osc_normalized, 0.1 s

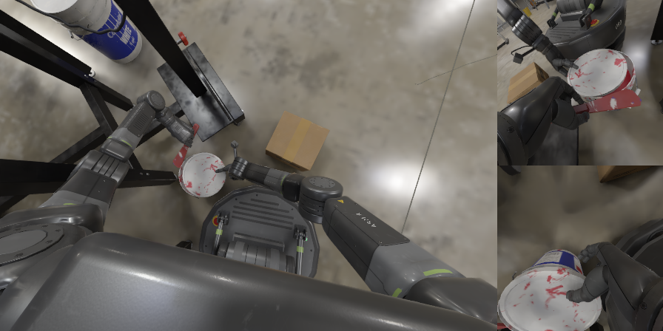R 301 218 165, -26 79 -56, 18 -53 -83, 74, tips 15 2 124, 23 90 126, 6 90 125, -10 40 66, -21 39 59. L 398 397 247, -19 10 -98, 47 88 0, 9, tips 16 -29 124, 16 -62 125, 7 -45 63, -10 -43 56, -22 -42 51. Camera 297 16 976, 6 11 -99, 17 -98 -10

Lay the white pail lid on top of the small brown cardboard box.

[0.006, -0.010, 0.007, 0.000, 0.000, 0.000, -0.21, 0.000, 0.000, 0.000, 0.000, 0.000, 0.000, 0.000, 0.000, 0.000, 0.000, 0.000, 0.000, 0.000, 0.000, 0.000, 0.000, 0.000, 0.000, 0.000, 0.000, 0.000, 1.00, -0.005, 0.044, 0.019, -0.011, -0.044, 0.025, 0.000, 0.000, 0.000, 0.000, 0.000, 0.000, 0.000, 0.000, 0.000]
